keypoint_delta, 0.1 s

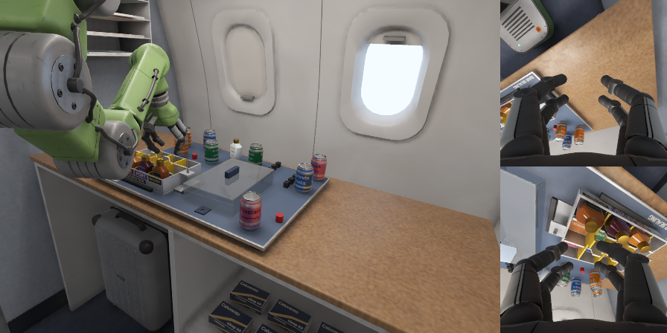R -228 284 818, 4 94 35, -100 0 9, 42, tips 18 -31 147, 18 27 147, -18 25 147, -18 -25 146. L -628 260 1010, 16 98 8, -46 0 89, 51, tips 18 33 147, 18 -33 147, -18 -32 147, -18 33 147. Base. Camera 435, 2 38 93, 100 -5 0

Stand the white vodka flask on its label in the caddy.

R528491540503501493514501504t500502500i500502500m500503500r500497500 L499502500498501504502501496t500500500i500500500m500500500r500500500 B500500500
